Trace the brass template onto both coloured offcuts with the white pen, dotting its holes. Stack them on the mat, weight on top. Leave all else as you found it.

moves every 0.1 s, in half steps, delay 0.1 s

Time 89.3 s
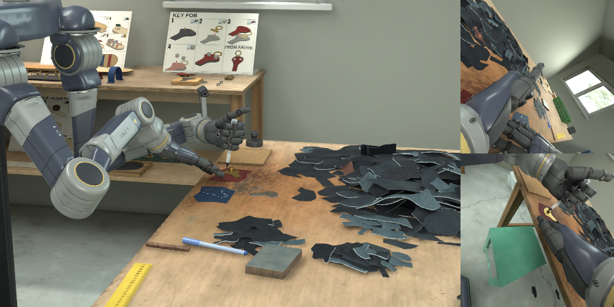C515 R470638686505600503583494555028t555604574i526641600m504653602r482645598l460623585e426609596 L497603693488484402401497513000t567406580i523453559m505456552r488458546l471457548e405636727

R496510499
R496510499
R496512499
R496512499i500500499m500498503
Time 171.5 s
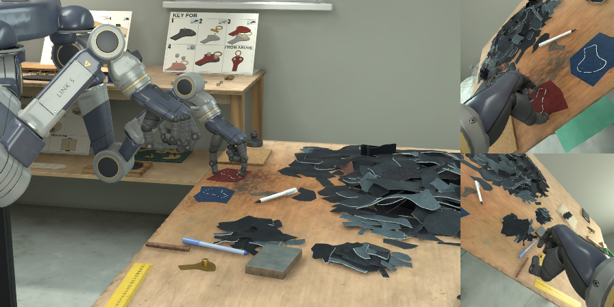C515 R471591594500600500599500488010t518529606i518565608m506543574r490540566l478539559e397592563 L499631704501600500407501536037t515490624i515421625m506456573r490460565l478461559e422633730

Lt502468494i503529493m500500497r500500497
Lt502472493i503524493m500500497r500500497l501499498
Lt501482495i502515496m500500497l501499498
Lt501487496i502512497m500500497r500500497l500500498
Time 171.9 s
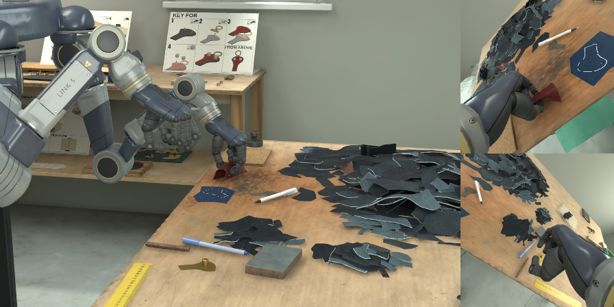C515 R471592594500600500599500488010t518529606i518565608m506543574r490540566l478539559e398592563 L499632704501600500407501536000t516462620i517446620m506456570r490460561l479460556e422633731

Lt501487496i502512496m500500497r500499497l500500498
Lt500491498i501509498m500500497l500500498
L497506503t500497500i500503500m500500497r500499497l500499498
L497500503t500500501i500500501m500500497l500499498
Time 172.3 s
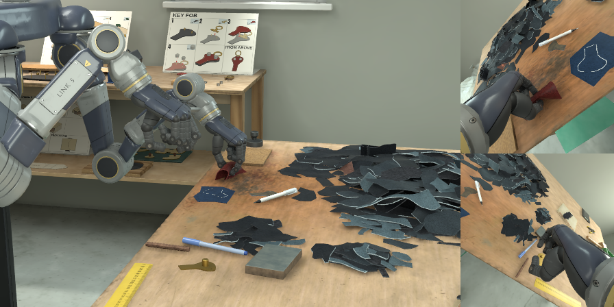C515 R471591594500600500599500488010t518529606i518565608m506543574r490540566l478539559e397592563 L499631704501600499407501536000t516462621i517446622m506456566r490459558l479460553e422633731

L497492503t500501501i500500501m500499498r500499498
L497482501t500502501i500499501r500498500
L497470501t499502501i499498501m500499501l500500501
L497458501m500500503r500500503l501501502
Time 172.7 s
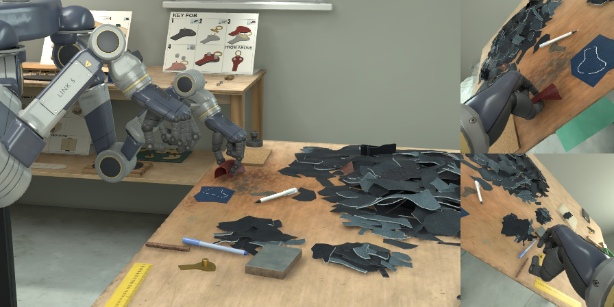C515 R471592594500600500599500488010t518529606i518565608m506543574r490540566l478539559e397592563 L499629704500600500407500536001t516465623i517443624m506456563r490458557l478459551e424633730

L500448506t500501501m500501504r500501503l501501503
L505444525500498500500i500500501m500501504r500501504l501501503
L511448550500494500500t500501500m500500504l500501503
L519468578500492500500t500499500m500500503r500501503
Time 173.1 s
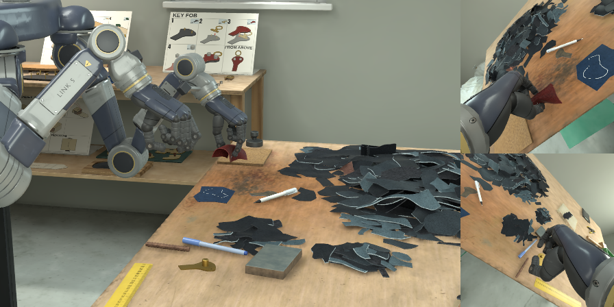C515 R471591594500600500599500488010t518529606i518565608m506543574r490540566l478539559e397592563 L500617709500600500406501534006t515469624i516439626m506457568r490459561l479460555e434628730

L523488596499490502500m500500503l500500502
L525498603501490503500r500501502
L525498599502490501500m500500502
L521500589500490500500l500500501
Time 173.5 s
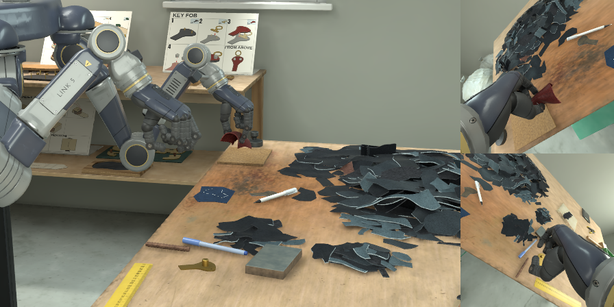C515 R471591594500600500599500488010t518529606i518565608m506543574r490540566l478539559e397592563 L505615728499600500404499528006t515469625i516440626m506457571r490460563l479460557e438627734

L517500577500490500500
L514500566r500500501
L512498554501494498500m500500501
L508500540
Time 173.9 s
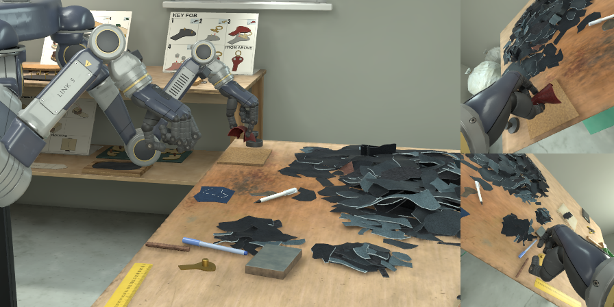C515 R471591594500600500599500488010t518529606i518565608m506543574r490540566l478539559e397592563 L508615744499600500402499522006t515469625i516440626m506457572r490460564l478460558e440625739

L506500527502496501500
L504498514
hold
L497500501
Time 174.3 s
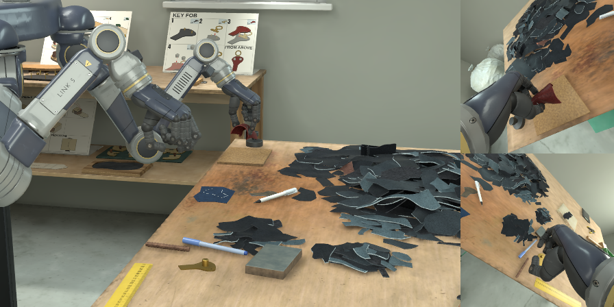C515 R471591594500600500599500488010t518529606i518565608m506543574r490540566l478539559e397592563 L510615749499600500402499520006t515469625i516440626m506457573r490460564l478460558e442624741

hold
hold
hold
hold
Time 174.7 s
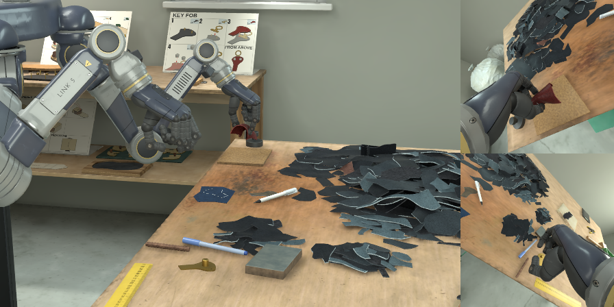C515 R471591594500600500599500488010t518529606i518565608m506543574r490540566l478539559e397592563 L510615749499600501402499520006t515469625i516440626m506457573r490460564l478460558e441624741

hold
L496514501498500499500
L492532499499500497500
L491540501
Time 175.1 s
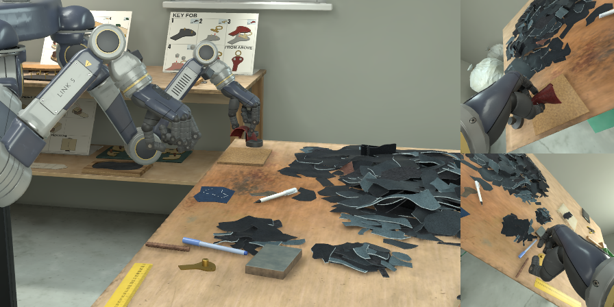C515 R471591594500600500599500488010t518529606i518565608m506543574r490540566l478539559e397592563 L509619749500600500402500520006t515469625i516440626m506457573r490460564l478460558e438626741

L491540501499500497500
L496532501
L497524501l501500501
Lt500504500i499495500
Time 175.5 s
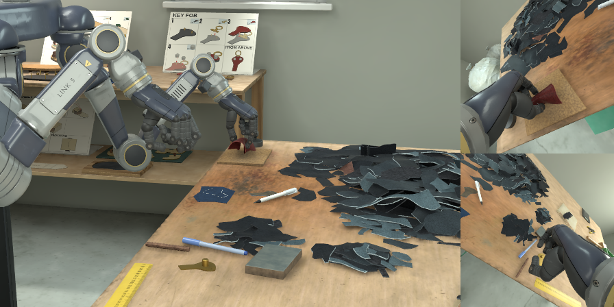C515 R471591594500600500599500488010t518529606i518565608m506543574r490540566l478539559e397592563 L508625749501600499402501520006t515469625i516440626m506457573r490460564l478460558e433629739

Lt500514500i499484500m500500501r500500501
Lt500520500i499477500r500500502l500501501
Lt500518499i500480499m500500501
Lt500513499i500487499
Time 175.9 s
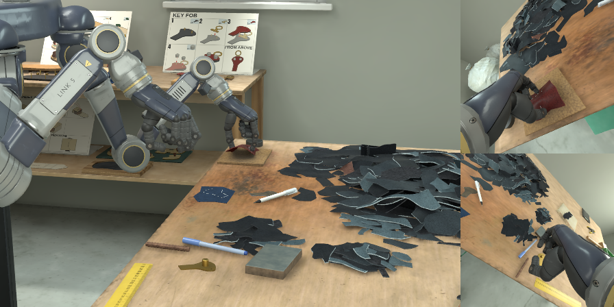C515 R471591594500600500599500488010t518529606i518565608m506543574r490540566l478539559e397592563 L508626749501600499402501520034t515487625i515419626m506457574r491460566l479461559e432629739

Lt500505500i500496500
hold
Lt500499500i500502500
L497484501
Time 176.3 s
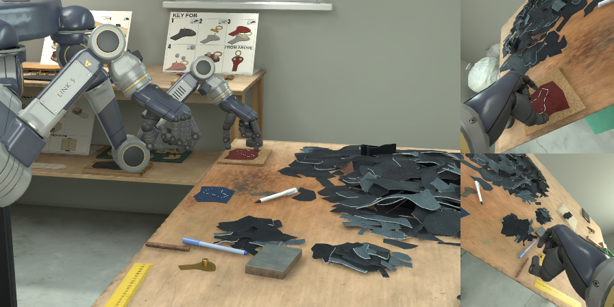C515 R471591594500600500599500488010t518529606i518565608m506543574r490540566l478539559e397592563 L508626749501600500402501520041t515492624i515415626m506457574r491460566l479461559e432629739

L498464499
L496448488
L492442472
L485456443
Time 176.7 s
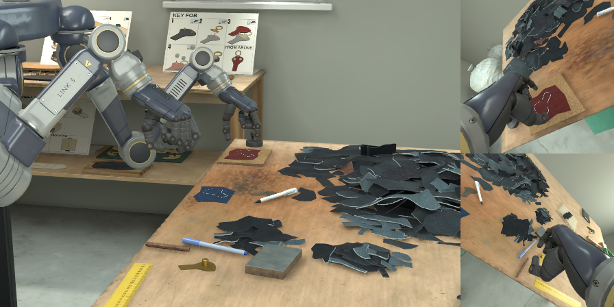C515 R471591594500600500599500488010t518529606i518565608m506543574r490540566l478539559e397592563 L508618747501600500402501520040t515491624i515416625m506457574r491460566l479461559e436627740

L480478413500502500500
L476490400
L475494397500504500500
L475498397
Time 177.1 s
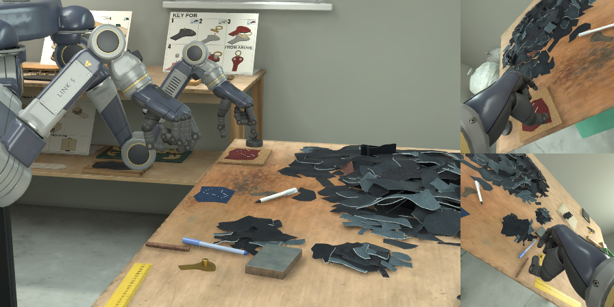C515 R471592594500600500599500488010t518529606i518565608m506543574r490540566l478539559e397592563 L504613728501600500402501521040t515491624i515416625m506457574r491460566l479461559e438626735

L475498397499502502500
L477498398499502502500
L476496400498504499500
L475496401
